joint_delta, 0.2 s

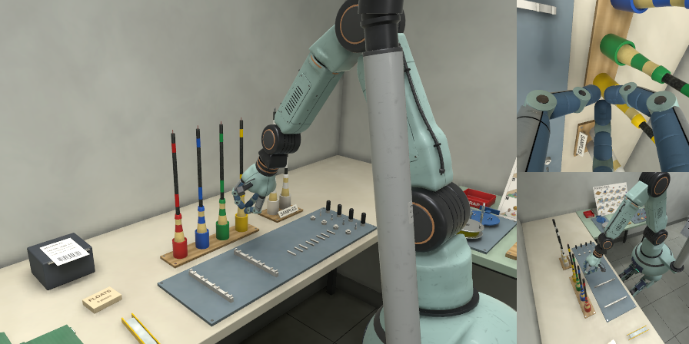R joints 1 8 127 13 4 5, 468 -2 112, 49 1 -87, 83 -32 46, 5, tips 0 -11 144, 9 5 143, -8 5 143. Torso joints 161. Base. Camera -342 762 603, 67 -67 -33, -71 -71 1

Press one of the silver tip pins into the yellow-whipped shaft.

R581520451479602566497t500499501i502500501m499501501 B500500500
